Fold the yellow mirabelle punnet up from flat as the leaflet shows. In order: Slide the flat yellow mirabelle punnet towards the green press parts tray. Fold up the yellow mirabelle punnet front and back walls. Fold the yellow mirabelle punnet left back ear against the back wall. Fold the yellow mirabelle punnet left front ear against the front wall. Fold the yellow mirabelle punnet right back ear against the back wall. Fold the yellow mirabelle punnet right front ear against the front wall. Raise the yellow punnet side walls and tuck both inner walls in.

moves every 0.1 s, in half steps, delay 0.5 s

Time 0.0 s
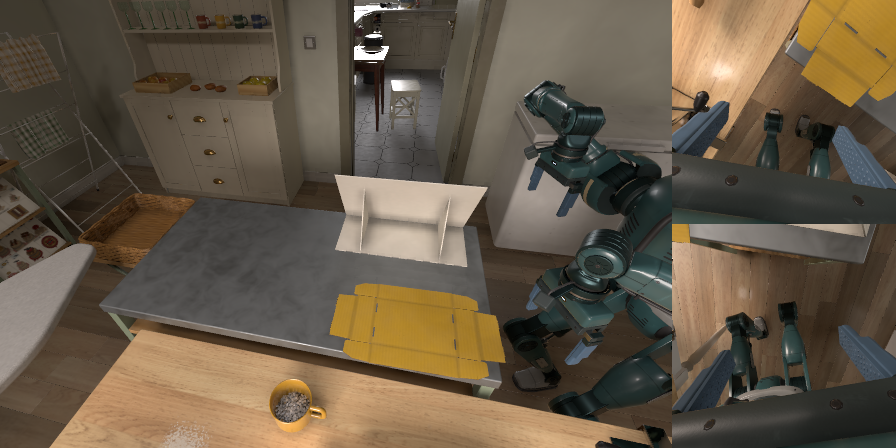C539 R634626426500600500487500599110e653584498 L602644340501600500486500599110e659601293

hold
L498514508501508496500
L492534521501520488500
L487548530503528482500
L487552530502530480500
L488552528501532482500
L487552530503532482500
L487550530503530482500
L488550528503530482500
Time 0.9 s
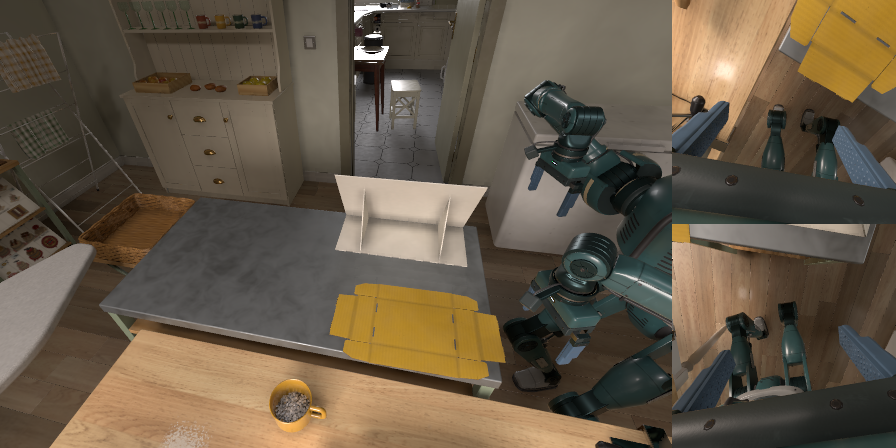C539 R634626426500600500487500599110e653584498 L600650344509600501499499600110e654604297

L488550528503530482500
L488550528503530482500
L490536520501522488500
L495516509499510496500
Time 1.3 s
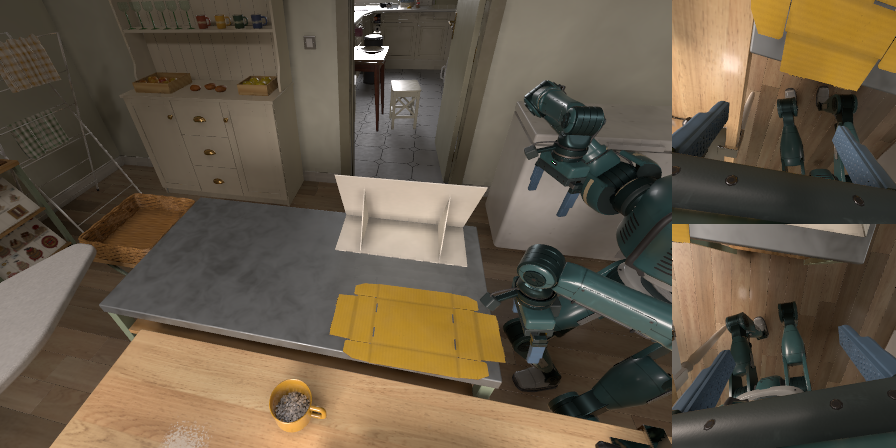C539 R634626426500600500487500599110e653584498 L598661350523597499522496597110e646611307

hold
hold
hold
L501500498
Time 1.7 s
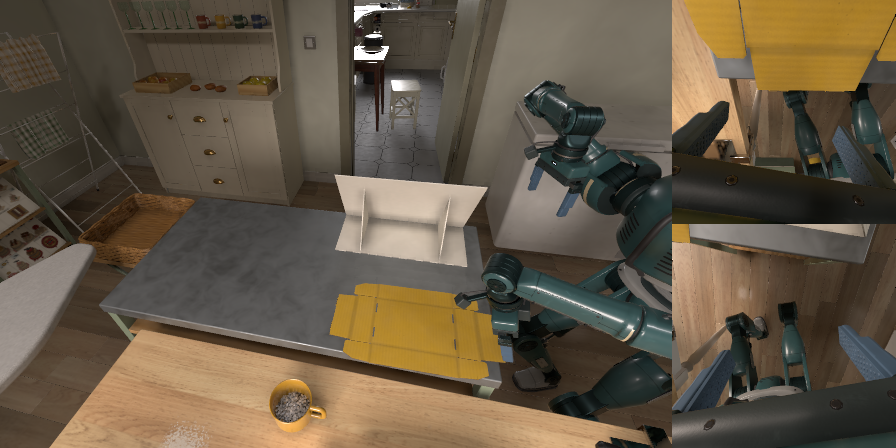C539 R634626426500600500487500599110e653584498 L595671355535594495541489591110e640618319

L503500497 B501500499
L504500495500498500500 B501500497
L506500493 B502500495
L509500492500498500500 B503500494
L510500488500496500500 B503500492
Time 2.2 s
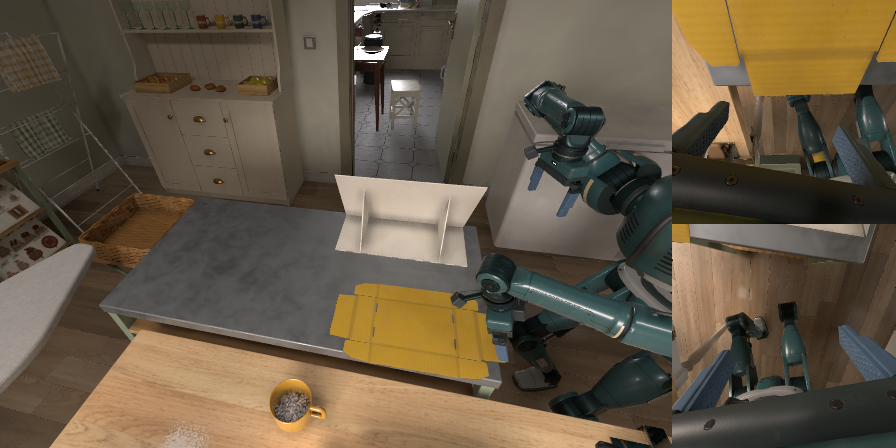C539 R634626426500600500487500599110e653584498 L595671355535594494542490590110e640619320

L513500485 B503500491
L515498484500496500500 B504500490
L516500482500494500500 B505500489
L516502480501494498500 B506500487
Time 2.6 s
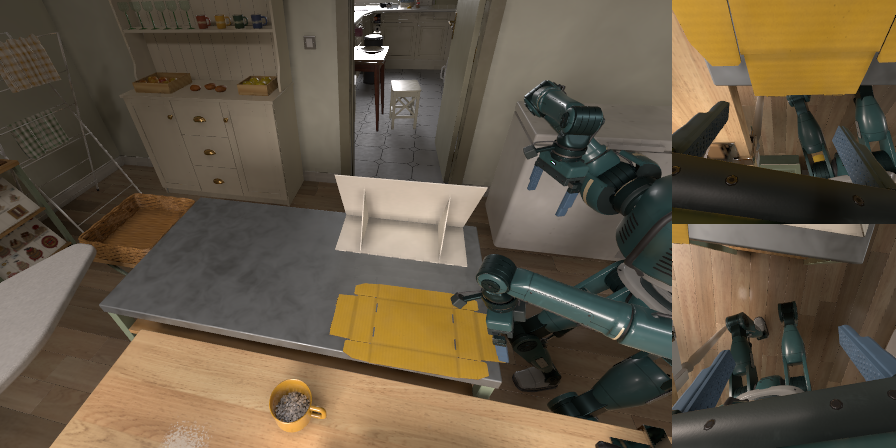C539 R634626427500600500488500599110e654584498 L595671355535594494542490590110e639618318

L521500479501494498500 B506500486
L521498477500494500500e514492467 B506500485
L522498473500494500500e517490463 B507500483
L525500472500494500500 B508500482
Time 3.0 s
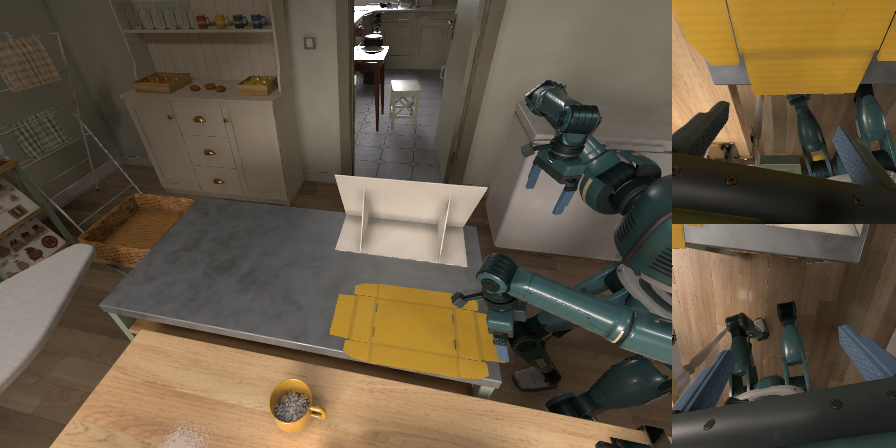C539 R633626429500600500491500600110e655584500 L595671355535594494541490590110e637618314

L527502472500492500500 B508500481
L527500470500492500500 B508501481
L528498468500492500500 B508501480
L530500467501492498500 B509500479
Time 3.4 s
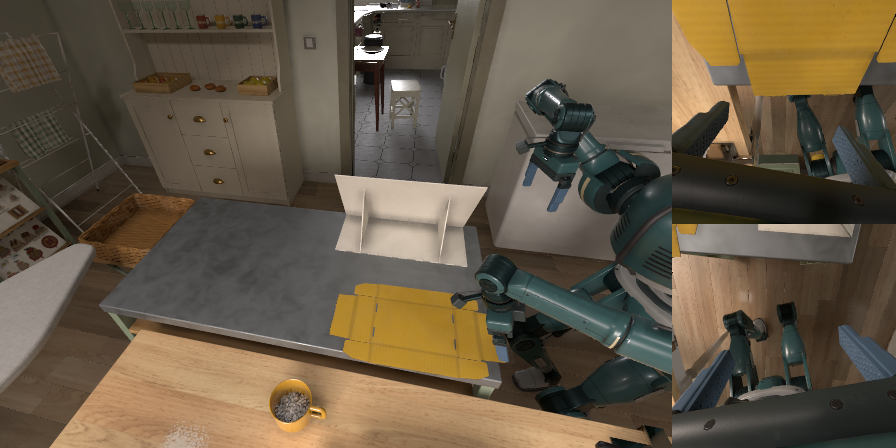C539 R632626432500600500495500600110e657584503 L595671355535594495541490590110e633617310

L530500467501492498500 B509500478
L531500465500492500500 B510500477
L533500464500490500500 B510500477
L533500464500490500500 B510500477
